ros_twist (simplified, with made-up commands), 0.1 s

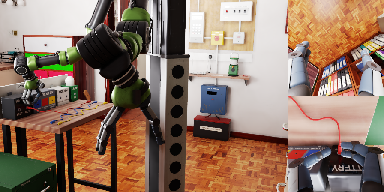R 491 -398 870, 2 -6 -100, 68 73 -3, 21, tips 0 -20 129, 12 19 131, -12 18 131. L 316 716 1007, 0 0 -100, -100 0 0, 126, tips 0 75 145, 12 -74 147, -12 -74 147. Base. Camera 550 1373 1261, -37 -91 -20, -93 37 1

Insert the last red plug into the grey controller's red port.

right_twist: {linear: {x: -0.224, y: -0.141, z: 0.003}, angular: {x: 0.09, y: -0.01, z: -0.92}}
right_gripper: {position: 0.021}
right_thumb: {thumb_x: 0.000, thumb_y: 0.000, thumb_z: 0.000}
right_index: {index_x: 0.000, index_y: 0.000, index_z: 0.000}
right_middle: {middle_x: 0.000, middle_y: 0.000, middle_z: 0.000}
left_twist: {linear: {x: 0.000, y: 0.000, z: 0.000}, angular: {x: 0.00, y: 0.00, z: 0.00}}
left_gripper: {position: 0.126}
left_thumb: {thumb_x: 0.000, thumb_y: 0.000, thumb_z: 0.000}
left_index: {index_x: 0.000, index_y: 0.000, index_z: 0.000}
left_middle: {middle_x: 0.000, middle_y: 0.000, middle_z: 0.000}
cmd_vel: {linear: {x: 0.000, y: 0.000}, angular: {z: 0.00}}
